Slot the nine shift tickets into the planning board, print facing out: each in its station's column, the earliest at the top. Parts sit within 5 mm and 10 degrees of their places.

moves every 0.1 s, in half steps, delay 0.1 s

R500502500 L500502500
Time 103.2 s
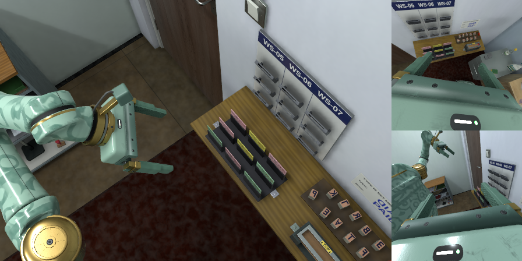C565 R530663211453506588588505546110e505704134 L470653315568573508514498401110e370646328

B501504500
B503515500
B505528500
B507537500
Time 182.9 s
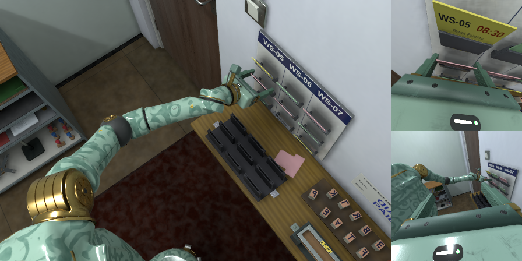C565 R530663234453506588588505546110e505704157 L530743399573543552559498419083e421714348

hold
hold
L500504500498500501511
hold
L497500500
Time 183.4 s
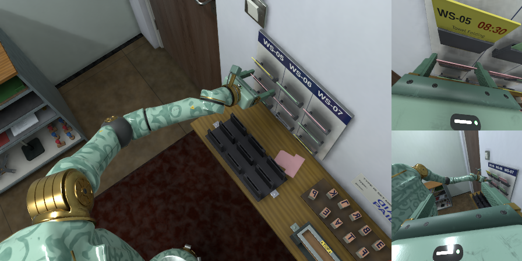C565 R530663234453506588588505546110e505704157 L530744399573544552559498419094e421714348

L487496493
L476492483499500498500
L466490466489494493500
L460488453476488489500e457524478
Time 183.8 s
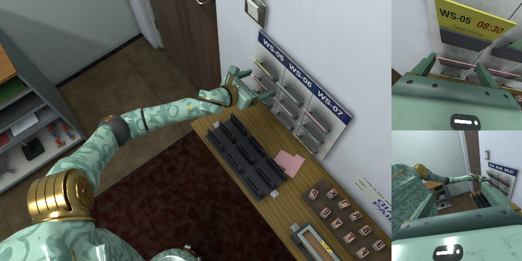C565 R530663234453506588588505547110e505704157 L526742397573544552559497419094e415715348

L467490445461478483500
L478494446450470478508
L489500450447464478500
L496502452445462479500
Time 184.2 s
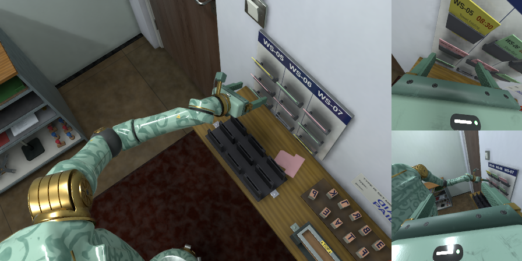C565 R530663234453506588588505547110e505704157 L520740386570550551570467437102e413724338

L501504453445460479500e548546429
L504506456447458481500e557542424
L508506458450456481500e566534422
L509506460450456481500e572526423
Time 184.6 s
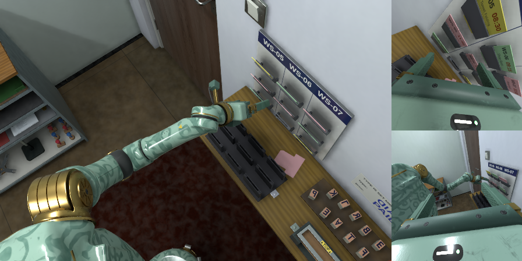C565 R530663234453506588588505547110e504704157 L520740377564558550576441472102e420731327

L511508463451454483500
L513508464454452483500
L513508464455450485500
L513508464455448485500
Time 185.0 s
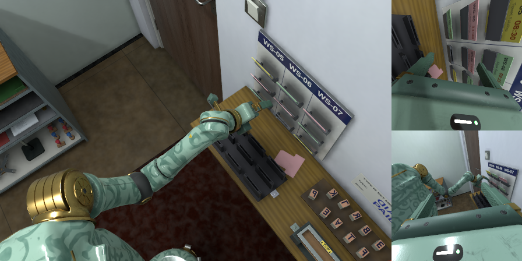C565 R530663234453506588588505546110e504704157 L523741368555569547566430526102e439735307

L517508466456448483500
L518508468458446485500
L518510468459446487500
L518508468460444485500
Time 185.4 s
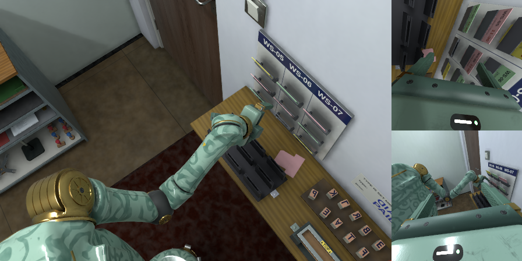C565 R530663234453506588588505546110e504704157 L527743361545578543540439569102e454730294

L520510467463442486500
L521510468464442487500e550464463
L524510469464442487500e542468479
L525508470466440486500e532474492
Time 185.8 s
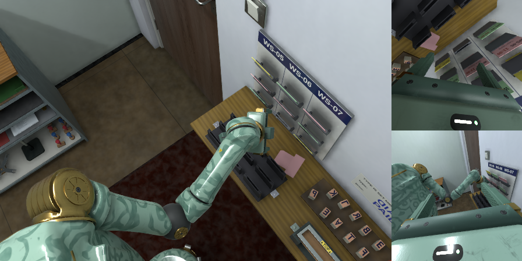C565 R530663234453506588588505546110e504704157 L531744354536585538500459591102e464723286

L528510470469440486500e527478502
L530512471469440486500e529474498
L533514474472438487500e528472500
L537514476473438485500e530470499
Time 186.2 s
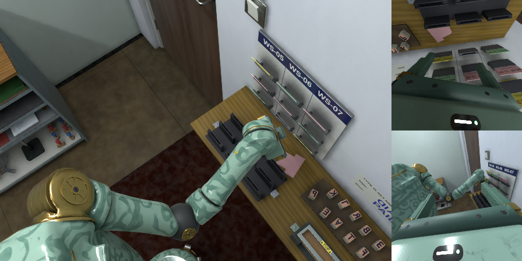C565 R530663234453506588588505546110e504704157 L537746347529590532457482588102e470718286

L538516483479446486500
L534516488483456488500
L523512494490470490500
L513508497495482494500
